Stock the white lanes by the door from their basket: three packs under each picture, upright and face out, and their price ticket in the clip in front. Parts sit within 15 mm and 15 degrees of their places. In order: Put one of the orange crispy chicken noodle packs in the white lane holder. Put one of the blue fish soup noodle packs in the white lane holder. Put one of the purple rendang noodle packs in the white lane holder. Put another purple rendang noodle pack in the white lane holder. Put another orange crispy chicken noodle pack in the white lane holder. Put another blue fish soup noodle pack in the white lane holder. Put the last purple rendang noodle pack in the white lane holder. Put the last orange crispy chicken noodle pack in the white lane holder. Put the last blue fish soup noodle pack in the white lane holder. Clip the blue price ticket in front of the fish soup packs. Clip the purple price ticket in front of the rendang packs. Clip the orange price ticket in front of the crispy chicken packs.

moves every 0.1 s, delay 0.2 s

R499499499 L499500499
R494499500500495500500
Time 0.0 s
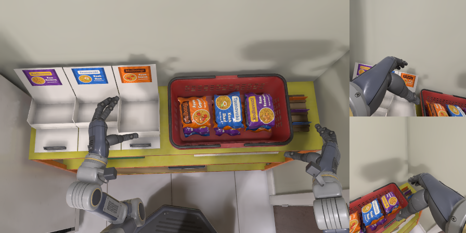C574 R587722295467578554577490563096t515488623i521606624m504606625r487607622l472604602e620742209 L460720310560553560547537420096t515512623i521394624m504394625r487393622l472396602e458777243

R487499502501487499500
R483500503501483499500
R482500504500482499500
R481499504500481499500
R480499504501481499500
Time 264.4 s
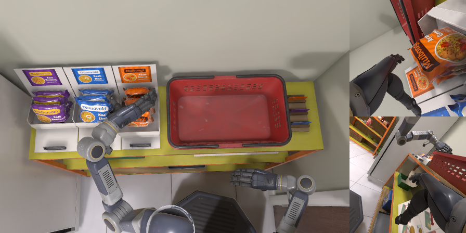C574 R567834272450586507414450511096t515482620i521612621m504612622r487612619l472610598e582810203 L459758342496525597400503495096t515531611i521376612m504376614r487375610l471380589e447795240

L546496500484493493500t500493504i500513507m500512506r500514506l501511508
L545496500484493492500t500496502i500510505m500512504r500513503l501512508e486481526
L545497500484493492500t500496503i500510504m500511503r500511502l500510506e488478531
L545498500484493492500t500493504i500509502m500510501r500512501l500507504e492477536
L545498499484493492500t500492504i500511501m500512500r500513500
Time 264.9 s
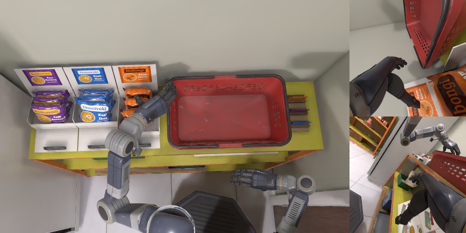C574 R567834272450586507414450511096t515482620i521612621m504612622r487612619l472610598e582810203 L481758343489551585403512481096t515519620i521394624m504394624r487395621l472397603e442789250

L545498497484492492500t500486503i500512500m500511500r500512500l500508503
L546498496484492492500t500488502i500510500m500512500r500511500l500509503
L549498494485491491500t500490501i500510500m500512500r500512500l500508502
L551499492486489492500t500489500i501511500m500512500r500512500l500513501
L553500490487488492500t500490500i501511500m500512500r500512500l500512500e528478542
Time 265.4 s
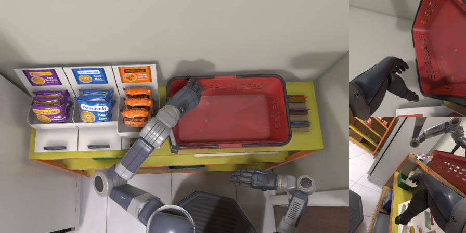C574 R567834272450586507414450511096t515482620i521612621m504612622r487612619l472610598e582810203 L506758342488576564409517463078t515504625i520411626m504411625r487414622l472409608e442776272

L554501488488488492500t500491500i500511500m500512500r500512500l500511500e533479539
L553501486488487492500t500491500i500512500m500512500r500511500l500511500
L553501485488487492500t500490500i500512500m500507500r500505500l500510500
L554501485488487492500t500490500i500506500m500506500r500504500l501505500
L554502486488487492500t500488500i500505500l501504500
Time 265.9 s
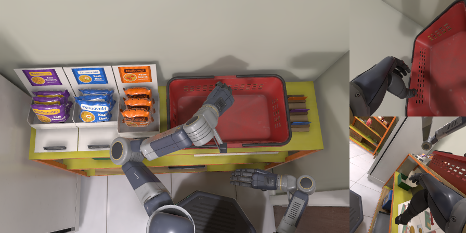C574 R567834272450586507414450511096t515482620i521612621m504612622r487612619l472610598e582809203 L534759336489591541422517440046t515490625i521428626m504430626r487432622l472426609e459765295

L553502487489487492500t500487500e552488516
L551501488490486493500t500496499i500503499m500502499e550488512
L549501488492484493500t501492498i500505498m500503499e550490507
L547501489494483492500t500497500i500501500m500501500e549492502
L546501491495483492500t501492499i500502500m500501500e547493498
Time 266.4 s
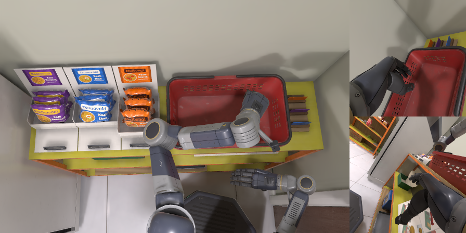C574 R567834272450586507414450511096t515482620i521612621m504612622r487612619l472610598e582809203 L563760329495598518442512419022t515474625i521437626m504436625r487436622l473434609e487758306

L546501491495483493500t501489497i500503499m500502499e547492495
L546501491495483493500t499500500i500498500m500499500e546491492
L546501492495483493500t499504501
L544502493495483493500t499506502
L542504493495484493500
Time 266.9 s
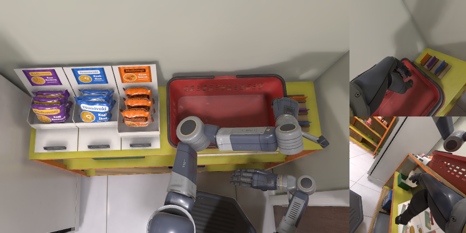C574 R567834272450586507414450511096t515482620i521612621m504612622r487612619l472610598e582809203 L589761324504600507473507404009t516464622i521441624m504439624r487436622l473434609e514753305

L538511495496486493500
L533521499497489495500
L523536504499494497500
L514544507e500517495
L505530505e497511499
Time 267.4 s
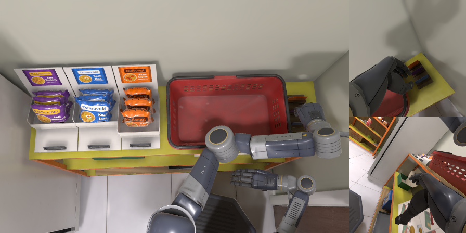C574 R567834272450586507414450511096t515482620i521612621m504612622r487612619l472610598e582809203 L612767321514599500501500400018t515470624i521437625m504437625r487436622l473434609e534751296

Le498504500
hold
hold
hold
L499500500
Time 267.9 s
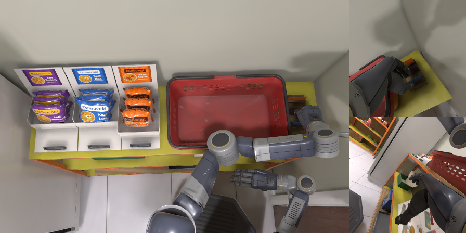C574 R567834272450586507414450511096t515482620i521612621m504612622r487612619l472610598e582809203 L616779323515599501502500400018t515470624i521437625m504437625r487436622l473434609e535755295

L499505502500502500500
L500514507499505501500
L500520508499506501500
L500519507500504501500
L499516503501503500500
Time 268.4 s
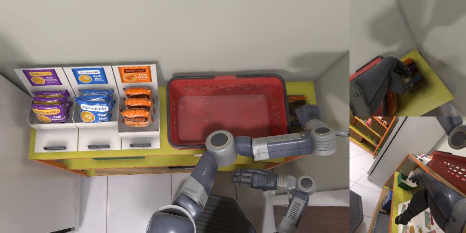C574 R567834272450586507414450511096t515482620i521612621m504612622r487612619l472610598e582809203 L616783325515599499498499400018t515470624i521437625m504437625r487436622l473434609e534757295

L499512500
L499510499500500500500
L499510500
L499508500
hold
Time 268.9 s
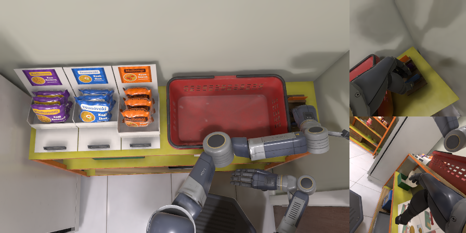C574 R567834272450586507414450511096t515482620i521612621m504612622r487612619l472610598e582809203 L616791327514599499494500400018t515470624i521437625m504437625r487436622l473434609e532761294

L499500499
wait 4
L498499500
hold
hold
hold
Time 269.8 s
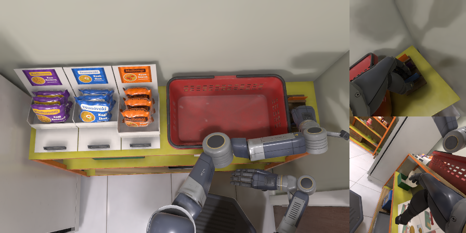C574 R567834272450586507414450511096t515482620i521612621m504612622r487612619l472610598e582809203 L616793327514599499494500400018t515470624i521437625m504437625r487436622l473434609e531762294

Lt500495500i500504500m500504500r500505500l500505500
hold
Lt500495500i500504500m500505500r500506500l500506500
Lt500496500i500505500m500505500r500506500l500506500
Lt500496500m500505500r500506500l500506500
Lt500496500i500505500m500505500r500506500l500506500
Lt500496500i500505500m500505500
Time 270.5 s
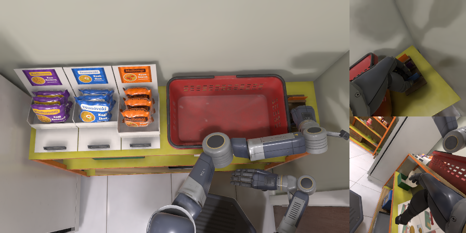C574 R567834272450586507414450511096t515482620i521612621m504612622r487612619l472610598e582809203 L616793327514599499494500400008t515464624i521442625m504442625r487443622l473441610e531763294

Lt500495500i500505500m500504500
Lt500498500i500501500m500500499r500503500l500503500
Lt501494497i499502498m500500499
Lt501490496i499504498m500501499
L499499499i499505498r501503499
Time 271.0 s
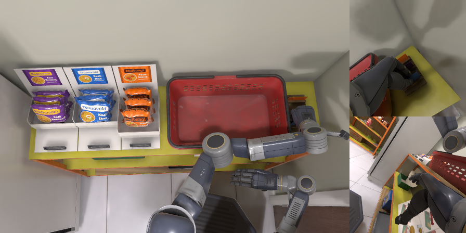C574 R567834272450586507414450511096t515482620i521612621m504612622r487612619l472610598e582809203 L616793327514599499494500400000t515461625i521447626m504448625r487449622l472448610e531763294

Lm500502499
hold
Li500505498
hold
hold
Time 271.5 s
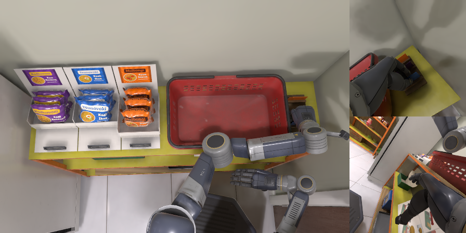C574 R567834272450586507414450511096t515482620i521612621m504612622r487612619l472610598e582809203 L616793327514599499494500400000t515460624i520447625m504448625r488450622l472449610e531763294

L499497500
L499494500
L499492499
L499488498
L499483499
L499477499
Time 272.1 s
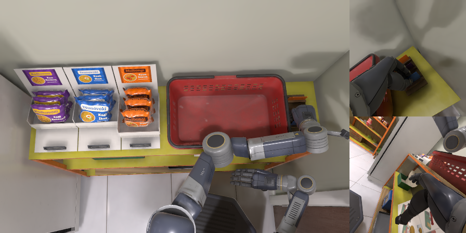C574 R567834272450586507414450511096t515482620i521612621m504612622r487612619l472610598e582809203 L616791327514599499494500400000t515460624i521447625m504448624r488450622l472449610e531762294

L499469499e504482504
L499472499
L499486500
L499497499
hold
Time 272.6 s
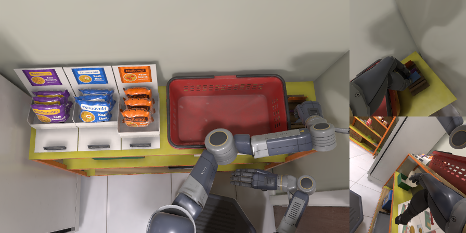C574 R567834272450586507414450511096t515482620i521612621m504612622r487612619l472610598e582810203 L616779327514599499495500400000t515460624i521446625m504448624r488451622l472449610e533755296

hold
R493479500504498503500t500507504i500492504m500491503r500492503l500489507 L493479493
R487458501509495507500t500510505i500489505m500488503r500488503l500487508 L487458487
R484450501511494509500t500511504i500489504m500489502r500489502 L481450484
R483451502511494509500t500511502i500491502m500489501r500489501l500491504 L476454485499499498500e491482509
R483451502511494509500t500508500i500488500m500488500r500487500l500490504 L469460488498498492500
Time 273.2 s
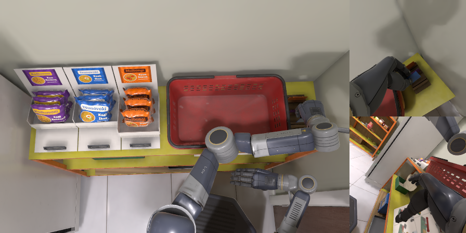C574 R565825273446583510417445505096t515487623i521606624m504605625r487606621l472601604e583810203 L614769324514599499494500400000t515460624i521446625m504448624r488451622l472449610e533751297

R484450502510494509500t500505500i500489500m500488500r500487500l500490503 L463466491497496486500
R483450502510494509500t500511500i500490500m500488500r500488500l501489501 L458470492496495483500
R483451503511494509500t500512500i500489500m500488500r500488500l501489500 L456472492495495483500e461505515
R484451503512494510500t500512500i500489500m500488500r500488500l500490499 L455473491495496483500e452496517
R485450505512494511500t500511500i500489500m500488500r500488500l500489500 L455473491496496483500e447492515
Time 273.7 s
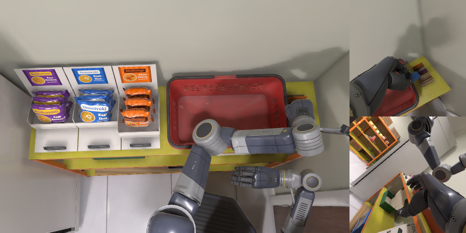C574 R556797274432571519427434484073t515500624i521589626m504587625r487587621l472585610e593811207 L597748318532595497499497400000t515460624i521446625m504448624r488451622l472449610e522750303

R487451507512495513500t500511500i500488500m500488500r500488500l500488500 L455475491495495483500e444492511
R489452509511497514500t500510500i500487500m500488500r500489500l500495500 L455476491495495482500e442493506
R491455512510498515500t500510500i500489500m500495500r500495500l500495500 L455477491495496482500e439495501
R493459513511498516500t500511500m500496500r500496500 L455478491495496483500t499491497m500501500e440494495
R495462515511498517500t500502499i500497499 L456479491495496483500e437496489
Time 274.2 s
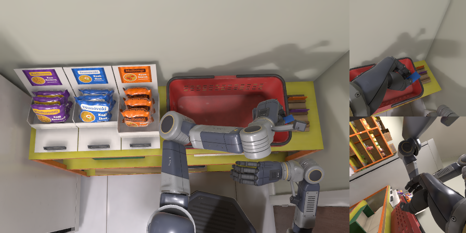C574 R548771278417551524444426463035t515519625i521570626m504568626r487568622l473569609e611810220 L574734314561579495506489401000t515460624i521446625m504448624r488451622l472449610e494747309

R495464515510498516500t500506498i500495498m500496499 L457481490496496482500e437501482
R495466514511497514500t500501500i500499500m499500500 L457482490496495482500e440505476
R496468513513496512500t500506500i500498500m500499500 L457482490495496483500e452515475
R496470512514495510500t501508499i500497500m500499500 L457484491495496483500
R496471512515494508500t500501500i500501500m500499500 L458485491496496483500
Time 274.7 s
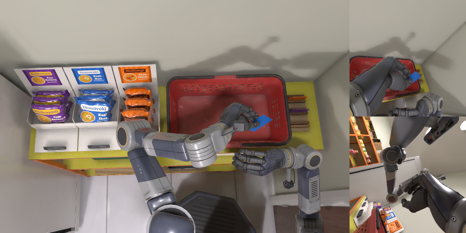C574 R545749286406521527468422446019t515528623i521561624m504563625r487564622l473566609e618805234 L551722309584554496509479403000t515460624i521446625m504448625r488451622l472449610e461746302

R495471512515494508500m500501500e503479537 L458486491496496483500
R495471511515493508500t499497501m500501500 L458487490496496483500
R495469512515493506500 L458487490496495482500
R494464513516492505500 L462488491496496483500
R493462514516492504500 L477493494497498490500
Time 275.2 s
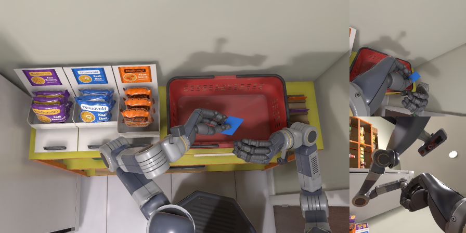C574 R542732293402499518487437424018t515530624i521563625m504563625r487564622l473566609e620795254 L528713304597524500508469405000t515460624i521446625m504448625r488451622l472449610e448762289

R492464513514492504500e489460538 L493497498
R487476508509495503500e490472525 L500499500500500500500
R480489502 L502499499
R478495500
R480496500
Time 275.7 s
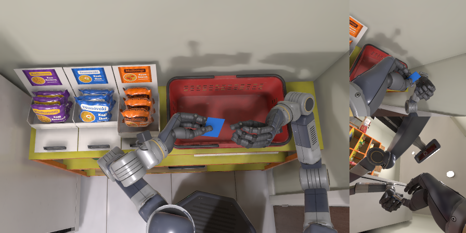C574 R537714300401488502503458409018t515530624i521563625m504563625r487564622l473566609e614777274 L518709302600509504507464407000t515460624i521446625m504448625r488451622l472449610e446769283

R485497499
R490498499 L501500499
R495499499
R499499499
hold
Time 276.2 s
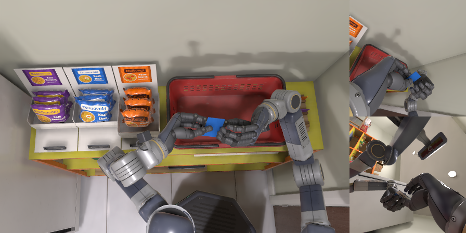C574 R527712300401488502503458409018t515530624i521563625m504563625r487564622l473566609e609775277 L518709302600509504507464407000t515460624i521446625m504448625r488451622l472449610e446769283

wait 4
R502500498 L502500498
hold
L502499498
hold
hold
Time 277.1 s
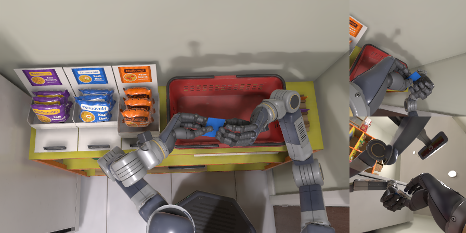C574 R526712300401488502503458409018t515530624i521563625m504563625r487564622l473566609e609775277 L518709302600509504507464407000t515460624i521446625m504448625r488451622l472449610e446769283

Rt500505500i500496500m500495500r500495500l500495500
hold
Rt500505500i500496500m500495500r500495500l500495500
Rt500504500i500496500m500495500r500495500l500495500
Rt500504500i500496500m500495500r500495500l500495500 Lt500492497m500502499
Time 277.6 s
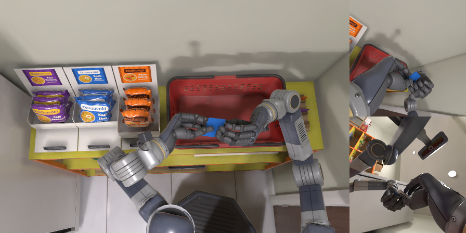C574 R526712300401488502503458409010t515534624i521560625m504559625r487560622l472562609e609775277 L518709302600509504507464407000t515460624i521446625m504448625r488451622l472449610e446769283

Rt500504500i500496500m500495500r500495500l500495500
Rt500504500i500495500m500495500r500495500l500495500
Rt500504500i500495500
Rt500501500i500499500m500500499r500495500l500495500
Rt500506498i500499499m500499499
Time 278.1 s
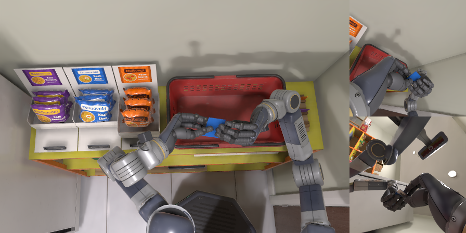C574 R526712300401488502503458409000t515539625i521554626m504552626r487553622l472555609e609775277 L518709302600509504507464407000t515460624i521446625m504448624r488451622l472449610e446769283

Rt501510496i500497498
Rt501510496i500496498m500498499r501498499
Rt501510497i500494498m500496499r501497499l501499500
hold
Ri499494498m500497499r500498499
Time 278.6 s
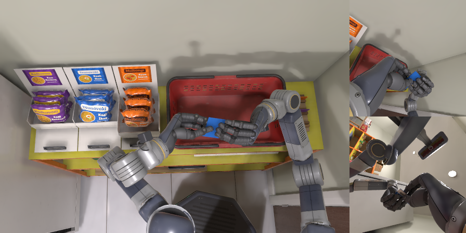C574 R526712300401488502503458409000t515540624i521554625m504552625r487549622l472550609e609775277 L518709302600509504507464407000t515460624i521446625m504449624r488452622l472449610e446769283

hold
hold
hold
Lt500496499i500503499m500501500
Lt499500500i500501500m500500501r500499500
Lt500502500i500498500m500498500r500498500l500498500
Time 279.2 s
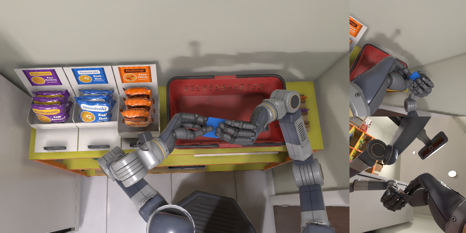C574 R526712300401488502503458409000t515540624i521554625m504551625r487549622l473550609e609775277 L518709302600509504507464407000t515460624i521446625m504449624r488452622l472449610e446769283

Lt500503500i500497500m500497500r500497500l500497500
Lt500504500i500496500m500495500r500496500l500495500
Lt500508500i500492500m500490500r500493500l500491500
Lt500506500r500488500l500488500
Li500496500m500494500r500489500
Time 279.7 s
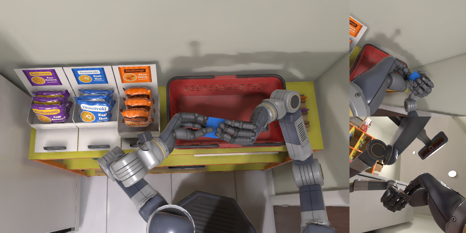C574 R526712300401488502503458409000t515540624i521554625m504551625r487549621l473550609e609775277 L518709302600509504507464407004t515463624i521443626m504446625r488449622l472447610e446769283

Lt500502500l500494500
hold
L500499499
L498499499
L494498499
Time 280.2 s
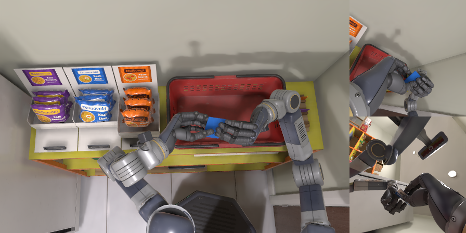C574 R526712300401488502503458409000t515540624i521554625m504551625r487549621l473550609e609775277 L518709302600509504507464407018t515469624i521437626m504437625r488437622l472434610e446769283

L488497499
R500499498496499500500 L486497499504501500500
R500499498489498501500e492511495 L487497499512502499500
R501499499484497501500t500510496r500499500 L491498499517503498500
R501499499482497501500 L496499499518503498500
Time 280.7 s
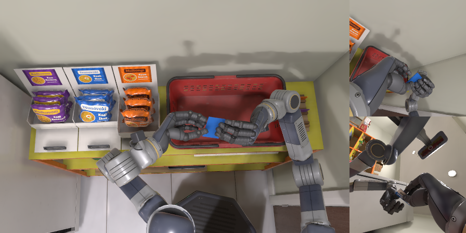C574 R526712300401488502503456410000t515540624i521554625m504551625r487549621l473550609e608775276 L513709302600509504506466406018t515470624i521437626m504437625r488436622l472434610e445770281

R501498499481497501500e489517488 L500499499518503499500
R501498498481497502500 L501499498518503499500
R501499498482497502500 L500499498518503498500
R501499498482497501500 L500500498518503498500
R501499499482497501500 L501500498518503499500
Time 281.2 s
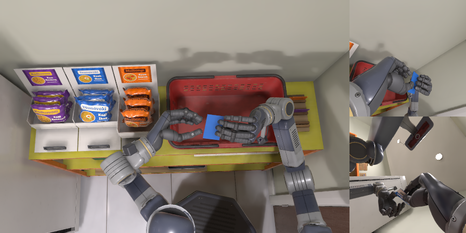C574 R526712300401487501509429430000t515540624i521554625m504551625r487549622l473550609e603784271 L511708302600505500500498400018t515470624i521437626m504437625r488436622l472434610e454783278

R501499499482497502500e493514487 L501499498518503499500
R501499498482497502500 L501499498518503498500
R501499498482497501500 L501500499519503498500
R501499499482497501500 L501500499519503498500
R501498499482497502500 L500499499518503499500
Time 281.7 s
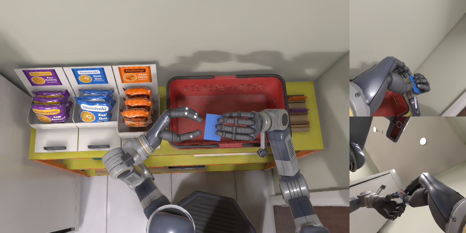C574 R526711300401485500514410459000t515540624i521554625m504551625r487549622l473550609e601791264 L510708302600503496495532405018t515470624i521437626m504437625r488436622l472434610e464793274

R501498498482497502500 L500499498518503499500
R500499498482497502500t499509497m500497498 L501499498518503498500
R501499499482497501500 L501499498518503498500
R501499498482497501500 L501499498518503499500
R501499498483497502500 L501499498518503499500
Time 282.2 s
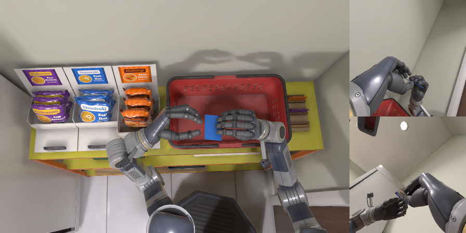C574 R526711300402482499518402493000t515540624i521554625m504551625r487548622l473550609e602797257 L510708302600502491491562422018t515470624i521437626m504437625r488436622l472434610e473799271

R501499498482497502500 L500499499518503498500
R501498499482497501500 L500499499518503498500
R501499499482497501500 L501500498518503499500
R501499498486498501500 L504500498514502499500
L508500498507501499500
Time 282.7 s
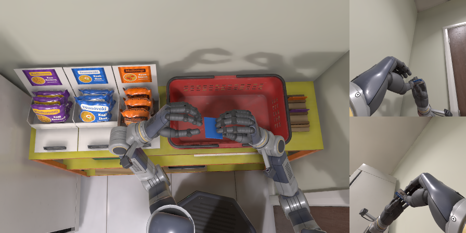C574 R526710300402480500519406528000t515540624i521554625m504551625r487548622l473550609e604800252 L510708301599503486490585448018t515470624i521437626m504437625r488436622l472434610e478799273

L511501498
L513501497
L513502497
L511502498500500501500
L508501498
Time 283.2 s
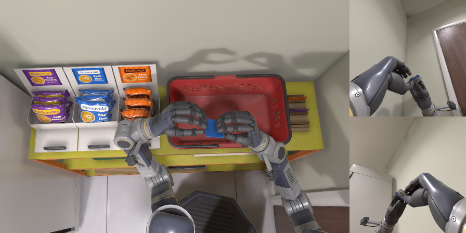C574 R526710300402479501520410540000t515540624i521554625m504551625r487548622l473550609e606800251 L514708301599504484490591460018t515470624i521437626m504437625r488436622l472434610e482800273

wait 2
L501499499
hold
L500499499t500495500i500506499m500504500r500505500l500506500
Li500506499
L499499499i500505500m500504500r500505500l500506500
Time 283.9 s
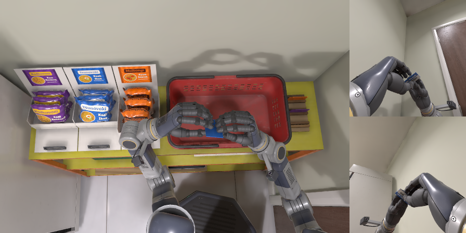C574 R526710300402479501519410540000t515540624i521554625m504551625r487548622l473550609e606800251 L517709301599505484489591460018t515470624i521437626m504437625r488436622l472434610e483801272

Lt500496500i500504500m500504500r500505500l500506500
Lt500496500i500504500m500504500r500505500l500506500
Li500505500m500504500r500505500l501506499
Lt500496500i500504500m500504500r500505500
Lt500501500i500504500m500504500
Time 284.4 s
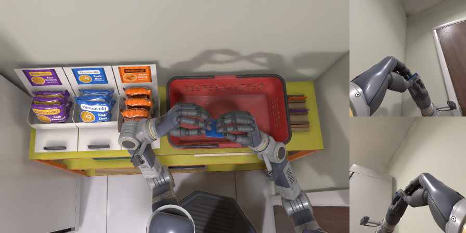C574 R526710300402479501519410540000t515540624i521554625m504551625r487548622l473550609e606800251 L517709301599505484489591460005t515463624i521445625m504443625r488444622l472444610e483800272

Lt500498499i500501499m500499500r500504500l500502500
Lt500494498i500503499m500499500
L501500498t501488496i499504498m500500499
Ll500501500
Lt500491497i499506497
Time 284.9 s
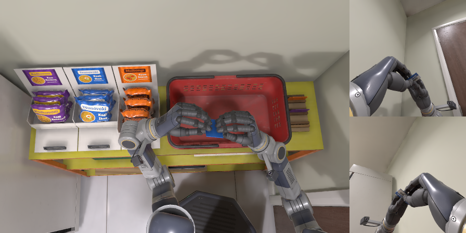C574 R526710300402479501519410540000t515540624i521554625m504551625r487548622l473550609e606800251 L517709301599505484489591460001t515462624i521447625m504446625r488450622l473448609e483800272

Lr500501500
Li500507498
Rt500505498i500497499m500499499
Rt500501500i500499500m500499500r500500501 Lt501493498r500502499
Rt500498500i500502500m500502500r500502500l500502500
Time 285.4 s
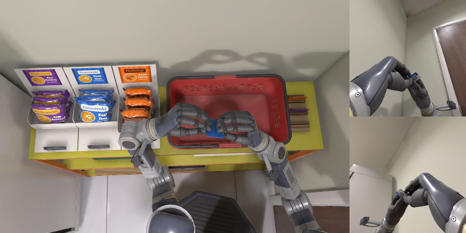C574 R526710300402479501520410540000t515540624i521554625m504551625r487549622l473550609e606800251 L517709301599505484489591460000t515460624i521447626m504447624r488451622l472449609e483800272

Rt500497500i500503500m500503500r500504500l500503500
Rt500497500i500505500m500504500r500504499l500505500
Rt500493500i500508500m500509500r500513501l499511500
Rm500509500r501510499l500513500
Rt500495500l500509500
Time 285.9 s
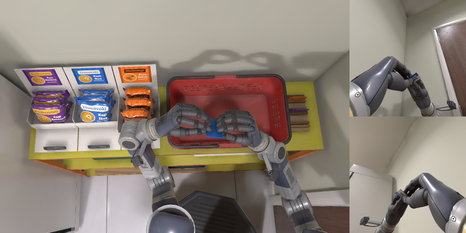C574 R526710300402479501519410540005t515536624i521557625m503555625r487553622l473553609e606800251 L517709301599505484489591460000t515461624i521447626m504447624r487451622l472449609e483800272

Rr500504499l500506500
hold
hold
R503500499
R507501498 L499499499
R511501498e508501497 L496498499
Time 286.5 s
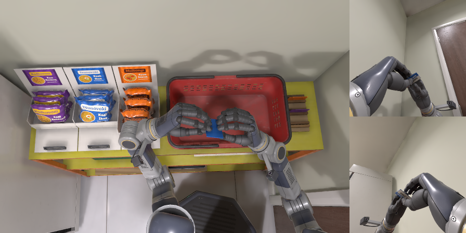C574 R526710300402479501519410540018t515531624i521563625m503563625r487564621l472566609e606800251 L517709301599505484489591460000t515461624i521447626m504447624r487451622l472449609e483800272

R517502497 L488503499499497503500
R523503497 L477511499496493508500e481499497
R528508496501499499500 L469516498494489512500
R531515494504499497500m501500501 L467517498494488513500
R527522493508499495500 L467518499494488514500
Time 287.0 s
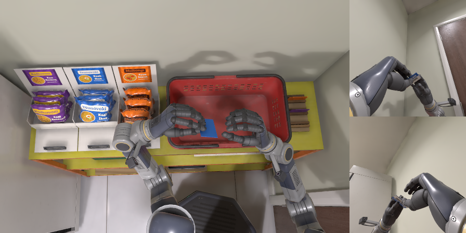C574 R534712300402479501520410540018t515530624i521563625m503563625r487564621l472566609e610802248 L511711301599510489486589457000t515461624i521447626m504447624r487451622l472449609e479800272

R517529492512499492500 L468518499494489514500
R508533491515500490500e503503489 L468518499493489514500
R505534488516500489500e504502489 L467519499493488513500
R504533484515501488500 L469518499495488513500
R504531481514503487500 L472516498496488514500e476493488
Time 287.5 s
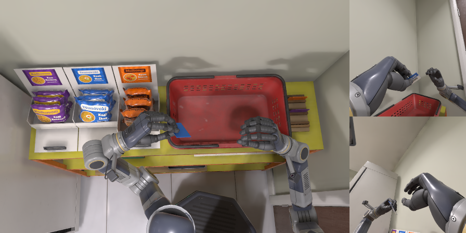C574 R545725296400491498509403524018t515530624i521563625m504563626r487564621l472566609e613805238 L493722302594534508477578442000t515461624i521447626m504447624r487451622l472449609e466797270

R504530479513505486500 L474516498496487514500e472494480
R503530478512506486500 L475516499496487514500e473495475
R502530479512505486500 L476516499497487514500e476495473
R502530482512504485500 L476516499497487514500e479495472
R502529485512502485500 L476516498497487513500e482496470
